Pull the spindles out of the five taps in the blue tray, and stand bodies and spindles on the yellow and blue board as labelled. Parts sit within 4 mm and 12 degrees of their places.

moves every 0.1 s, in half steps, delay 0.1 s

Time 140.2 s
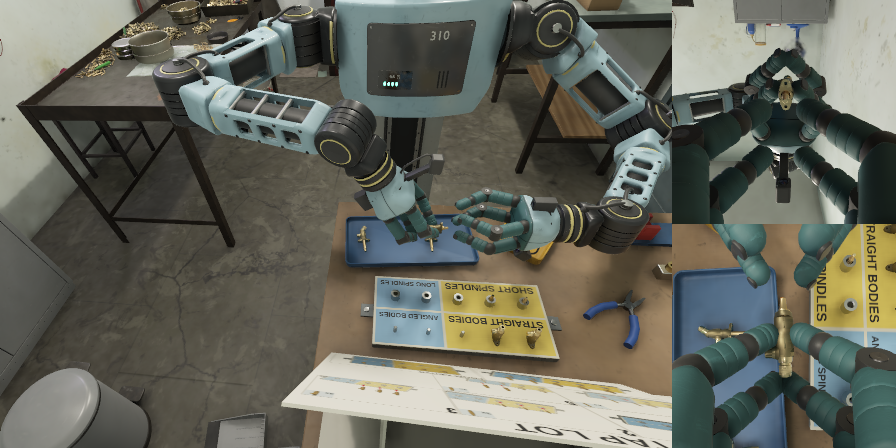C547 R529614351554584494492498400005t518490630i519511631m481503629r481494629e434570395 L545608350401501510490500401015t519515631i519484631m481485631r481515631e644608407

hold
hold
R490504498 L497486501493494486500t500495500i500504500m500506500r500496500
R478510490500504500500 L492476498486490469500
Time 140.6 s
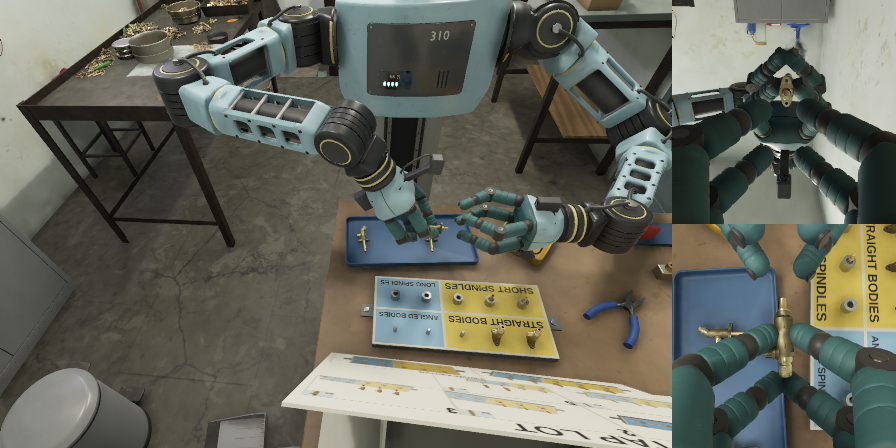C547 R529614351554584494492498400005t518490630i519511631m481503629r481494629e434570395 L546608350401501510490500401015t519515631i519485631m481485631r481515631e644608407

R460520477500508500500 L477472487473482444500t500495500m500506500
R443528467499512502500 L459482474464478421500t500495500i500504501m500506500r500496501
R431534459497514501500 L441500457456476405500t500495500i500504501m500506500r500496501
R424538456497514501500 L425518443454474395500t500495500i500504500r500495500
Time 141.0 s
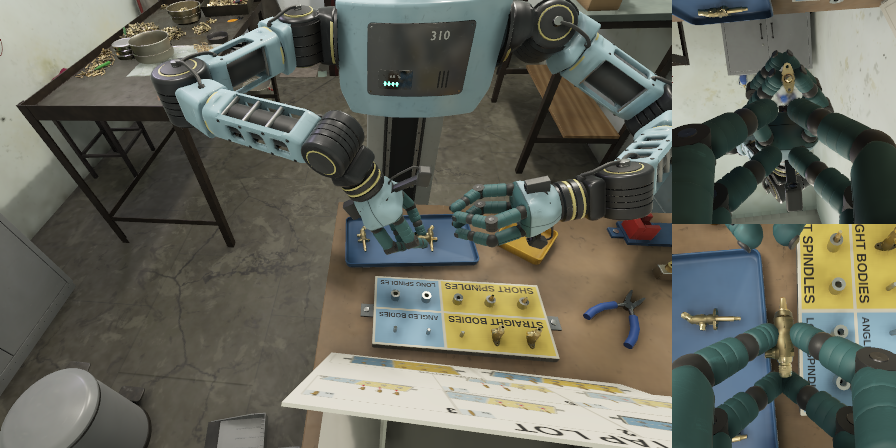C547 R523617347553584492488498401005t518490630i519511631m481503629r481494629e431571396 L542606347405531501495489401004t519509631i519489631m481492631r481510631e647599403

R423540453497516501500 L417532433452476390500t500496500i500506500r500494500
R425542457497516501500 L412542433454478386500t500498499i500504498m500504498r500495498
R438548462497516503500 L418552444457482383500t500494497i500509496m500510495r500490495
R454556472497516503500 L428562465463484384500t500495497i500508496m500508496r500492496
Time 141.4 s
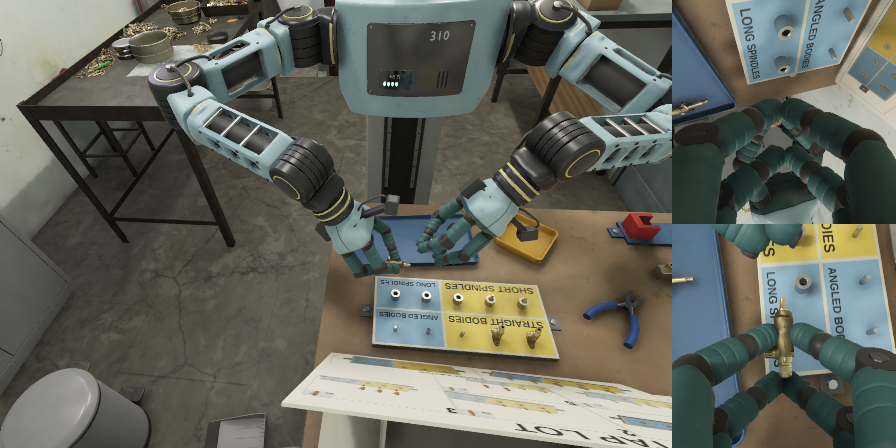C547 R511624340552584487480497402005t518490630i519511631m481503629r481494629e428574400 L529613337438576481492469405000t519506631i519492631m481494632r481507632e634589383

R473554483 L448560483469488400500t500496499i500506498m500507498r500493498
R487548494499510502500e499508502 L467550496477492421500m500506498r500494498
R496530498e503504497 L484532501486494449500
Lm500506497r500494497
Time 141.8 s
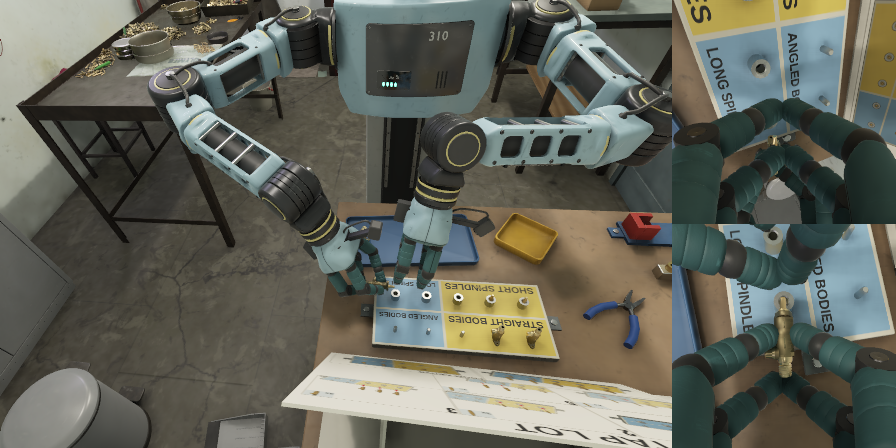C547 R506632336551584483474496403005t518490630i519511631m481503629r481494629e426577402 L522623333483593466479463409000t519505631i519493631m481495632r481507632e608580370

L500506504497498488500t500497498i500505498m500505497r500495497
hold
L501500503
hold
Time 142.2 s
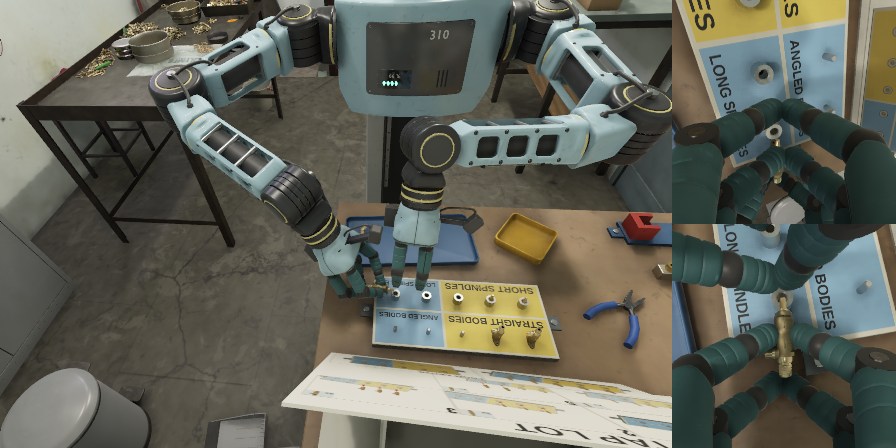C547 R506634336550585482473495404005t518490630i519511631m481503629r481494629e427577402 L522624334491593464477463410000t519505631i519492631m481495631r481507631e601578368

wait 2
R504498502 L504500502
R505498503 L506500501t500498499
Lm500504498
Lr500495498
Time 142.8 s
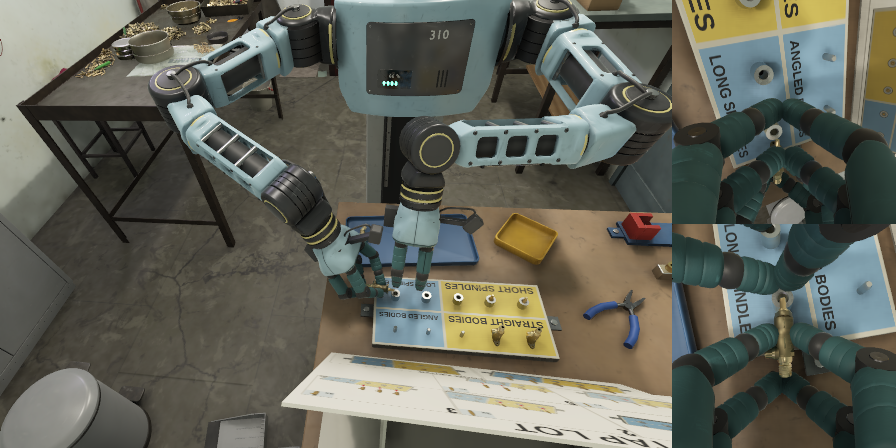C547 R506633336550585482473495404005t518490630i519511631m481503629r481494629e427577402 L522624334492593464477463410000t519505631i519492631m481495631r481507631e601579368

hold
L501498503i500504498
Lr500496498
hold
Li500504498e503488499
Le503462497
Rt500521489i500463473 Lm500504498e500438496
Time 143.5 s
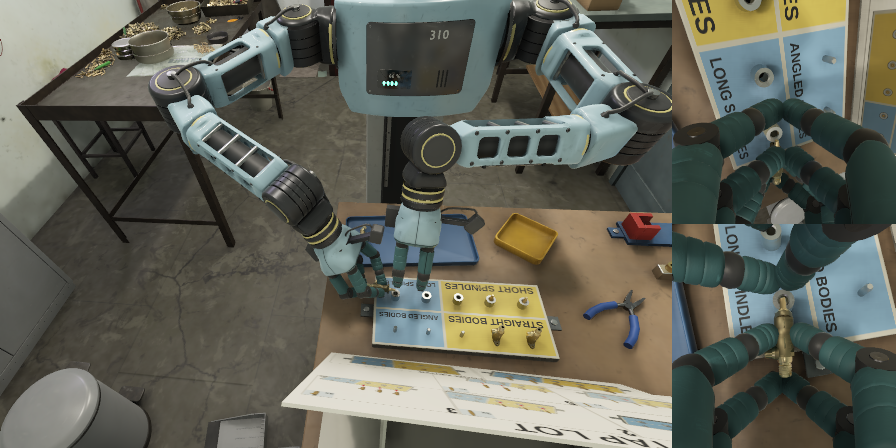C547 R507633336550585482473495404005t518490630i519511631m481503629r481494629e427577401 L522624334491593464477463410000t519505631i519493631m481495631r481507631e602578368

Le496420498
Le493414501
Le492430503
Lt500498499
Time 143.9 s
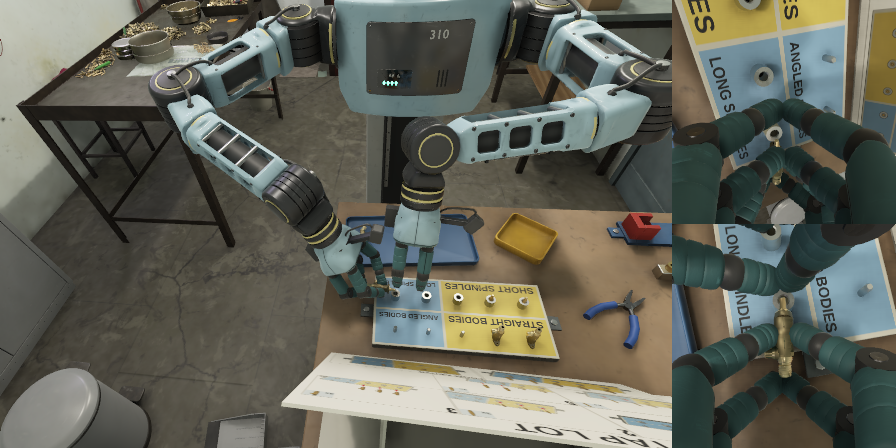C547 R507633336550585482473495404005t518490630i519511631m481503629r481494629e427576401 L522625334492593463477463410000t519505631i519493631m481494631r481507631e602567368

Lr500496498
hold
Lm500503498
Li500503498
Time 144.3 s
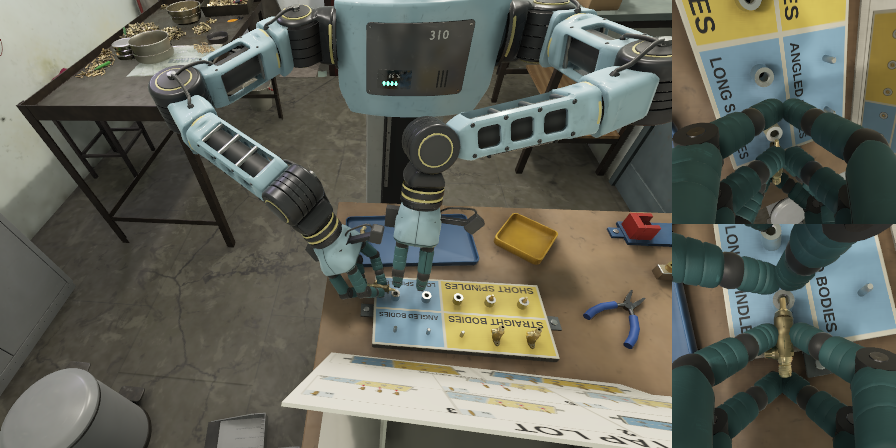C547 R507633336550585482473495404005t518490630i519511631m481503629r481494629e427577401 L522624334492593464477463410000t519506631i519493631m481494631r481507631e601562368

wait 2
R504500500497500501500 L501506503r500497498
L501514503
R507502499 L500522504499502502500
R506504501 L500524504
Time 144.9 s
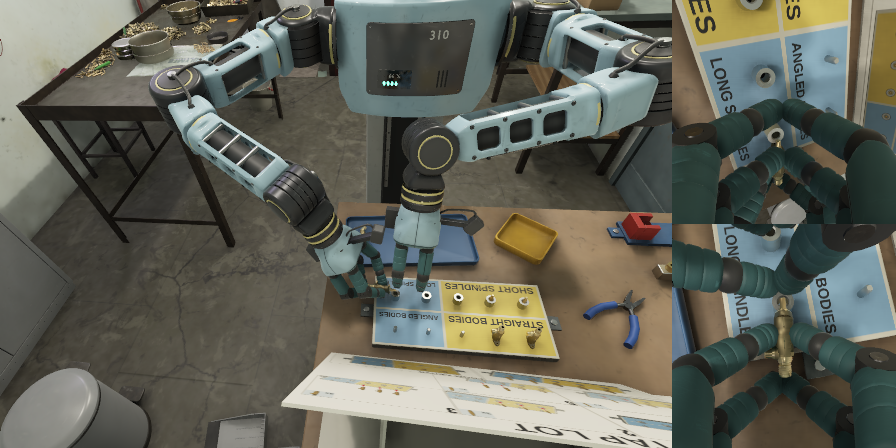C547 R507634336550585481473495404005t518490630i519511631m481503629r481494629e427577401 L522626334491593464477463410000t519505631i519492630m481494630r481507630e601562368

R504504500499500502500 L500522504
L503518503
L503512503
L502510505
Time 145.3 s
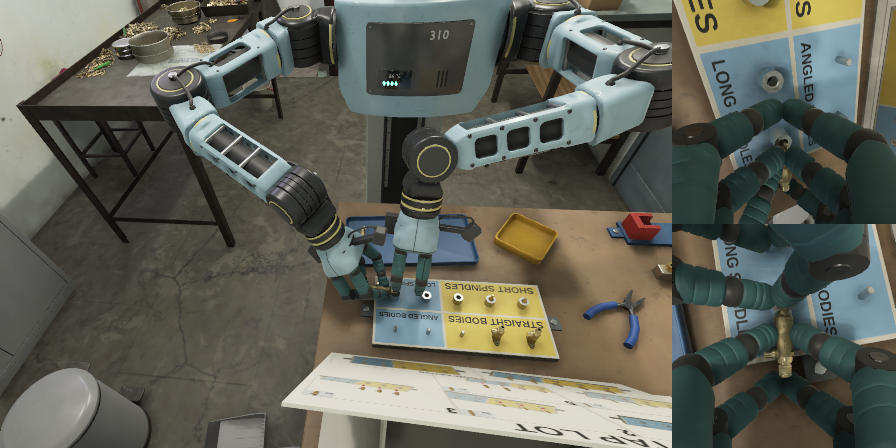C547 R508634336550585481473494404005t518490630i519511631m481503629r481494629e427577401 L522629334491593464477463410000t519505631i519492630m481494630r481507630e601564368

L501508507
R501500503 L503508508
L503512508
R501502503 L502516505m500504499
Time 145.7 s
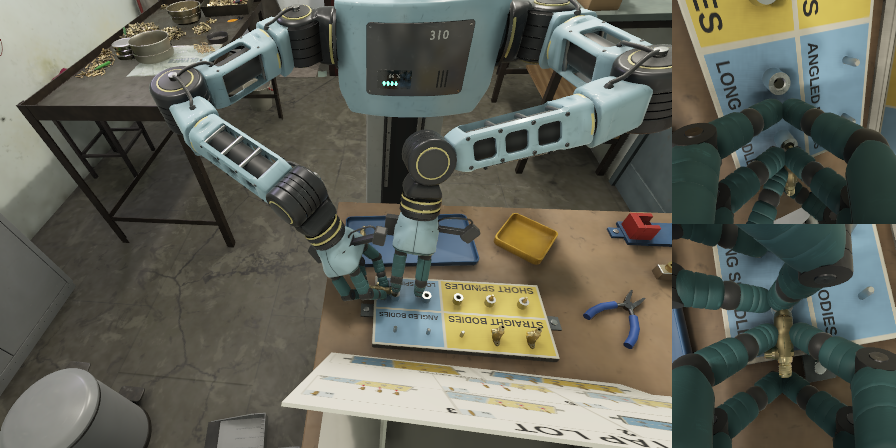C547 R507634336549585481473494404005t518490630i519510631m481503629r481494629e427577401 L522631335491593464477462410000t519505631i519492630m481494630r481508630e601565368

R502502501 L503520503
R502504501 L501526503m500504499r500495499
R502506501 L502528501r500494499
L502532501
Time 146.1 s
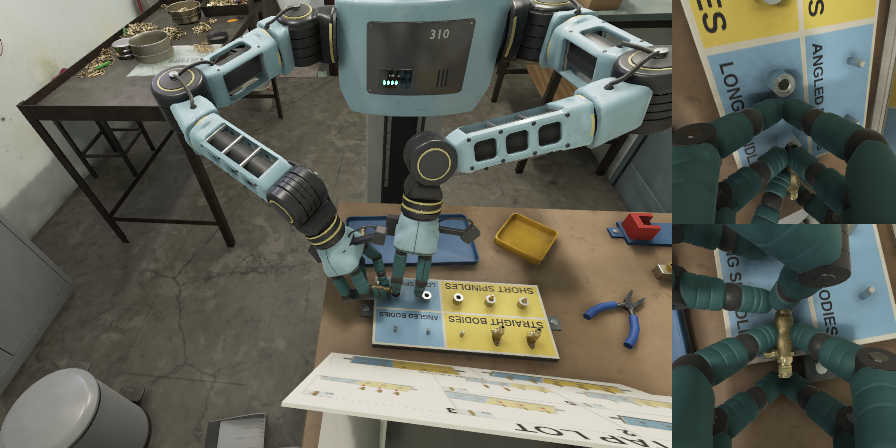C547 R508634336549585481473494404005t518490630i519511631m481503629r481494629e427577401 L522631335489592463477461411000t519505631i519492630m481496630r481510630e602566368

hold
L500532500m500503499
L500530500
hold
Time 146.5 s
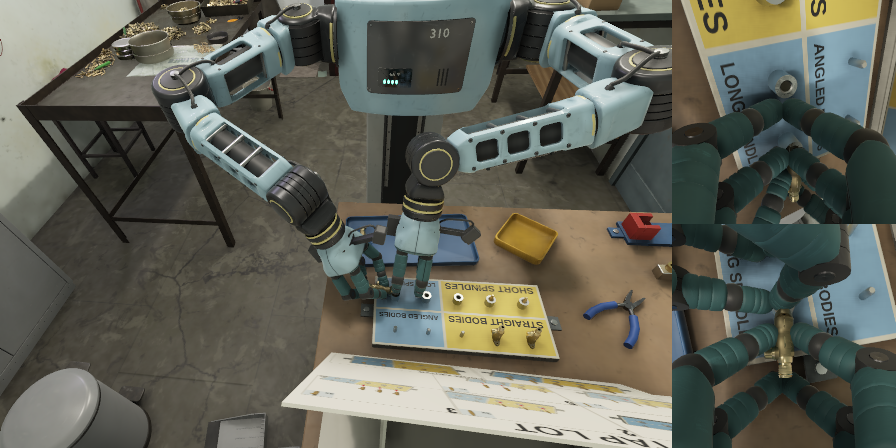C547 R508634336550585480473493404005t518490630i519511631m481503629r481494629e428577401 L522632335488592462478460411000t519505631i519492630m481497630r481510629e602566368

hold
R495506502 L500530500503500493500
R490506502 Lr500492500
R485508504 Lm500503499
R482508505
R482506505
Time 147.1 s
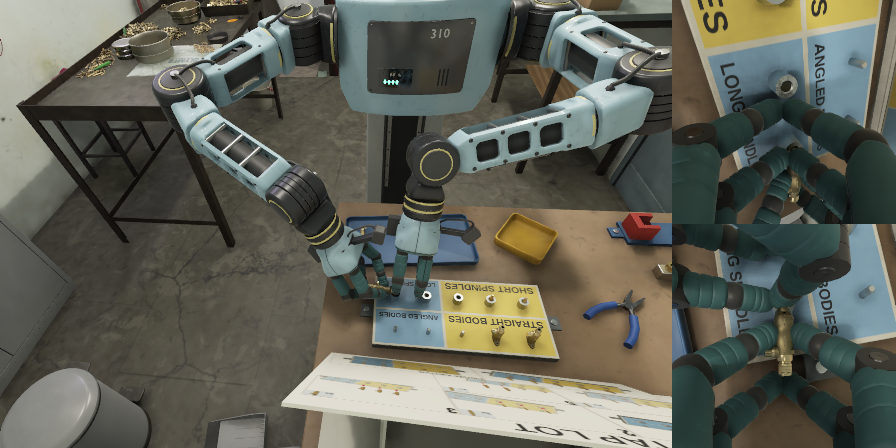C547 R507634336550584480473493404005t519490630i519511631m481503629r481494629e427577401 L522632335488592462478460411000t519505631i519492630m481497630r481510629e602566368

hold
R488504503
Lt500495497i500509496m500508496r500487498
Lt500491495i500514493m500513493r500482495
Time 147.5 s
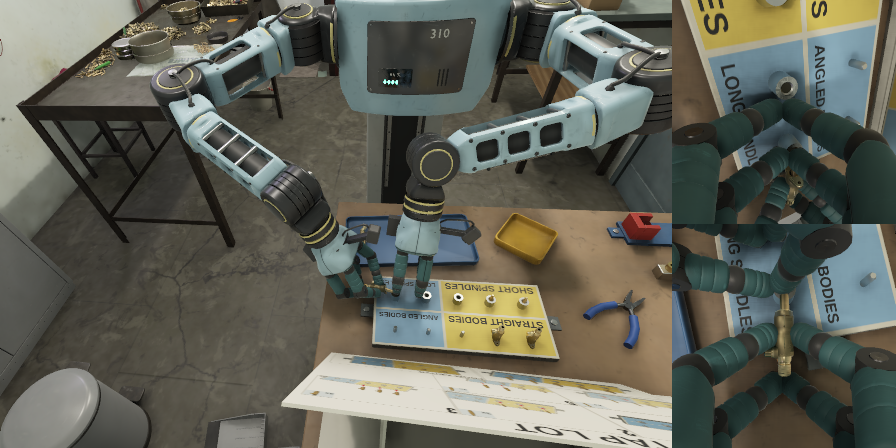C547 R505635337550585480473494404005t519490630i519511631m481503629r481494629e426577402 L522632335488592462478460411000t519505631i519492630m481497630r481510629e602566368

Lt500491496i500515493m500513493
Lm500513494r500482495
Li500514494
R498504499 Lt500491496
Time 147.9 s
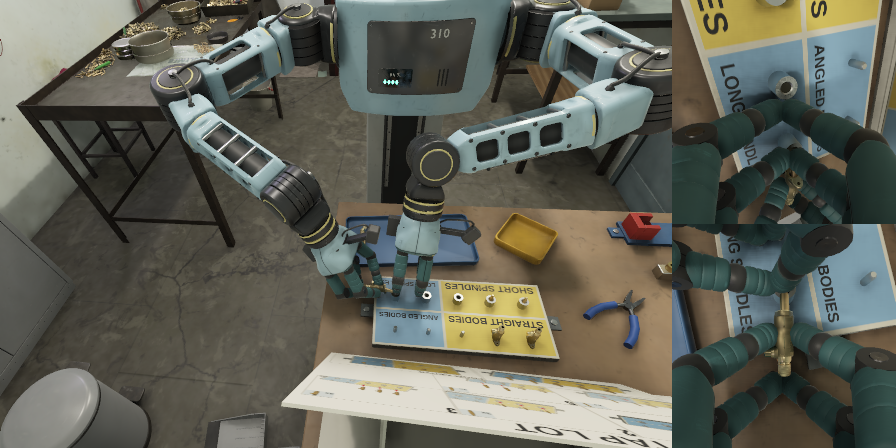C547 R505635337550585481473494404005t519490630i519510631m481503629r481494629e426578402 L522632335488592462479460411000t519504630i519493630m481499629r481510629e602566368

Lt500494498i500510496m500508496r500486497
Lt500498499i500504498m500502499r500492500
Lt500499499
R501504498 Li500503498m500502499
R503504497
R506504496
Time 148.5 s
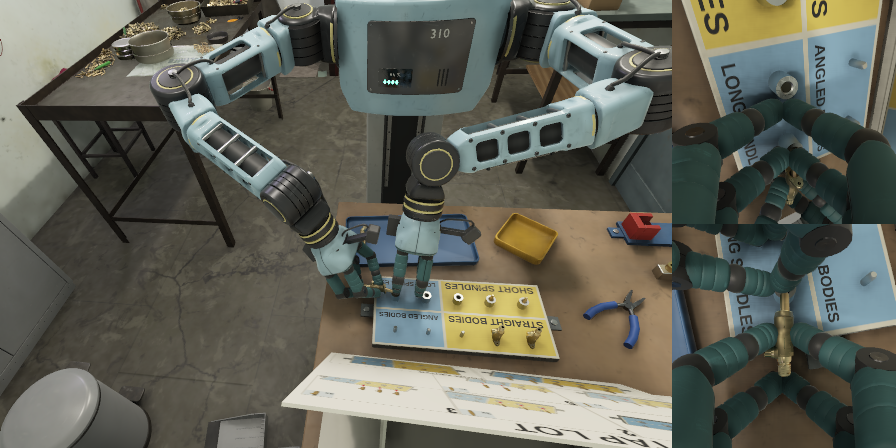C547 R505635337550585481473494404005t519490630i519510631m481503629r481494629e426577402 L522632335488592462478460411000t519506630i519493630m481498630r481510629e602566368

R509504495
R511504496
R511504496 L498526499m500502499
R508504497 L498522499
